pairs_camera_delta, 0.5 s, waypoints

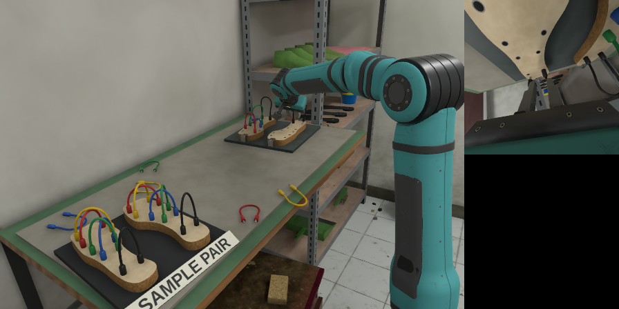R 246 -158 1349, 30 36 88, -88 -24 40, 22. Camera 490, -6 -92 -39

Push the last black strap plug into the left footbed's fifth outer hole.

position x=+37 y=+7 z=+9 rotation rx=+7.1 ry=+3.4 rz=+11.1
